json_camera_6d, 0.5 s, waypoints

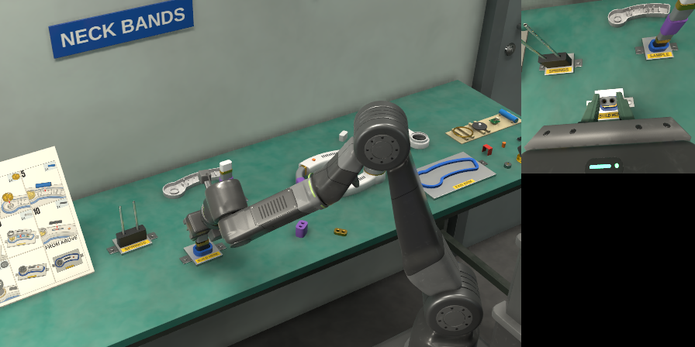R -138 138 1756, -30 38 88, 87 -28 42, 29. Base. Camera 1974, 0 -82 -57
{"arm": {"position": [-0.138, 0.138, 1.756], "rotation": [-0.401, -0.883, 0.242, 0.866, -0.279, 0.416], "gripper": 0.029}, "base": [0.000, 0.000, 0.000]}

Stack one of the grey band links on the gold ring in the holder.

{"arm": {"position": [-0.137, 0.141, 1.757], "rotation": [-0.402, -0.883, 0.242, 0.865, -0.279, 0.416], "gripper": 0.046}, "base": [0.000, 0.000, 0.000]}
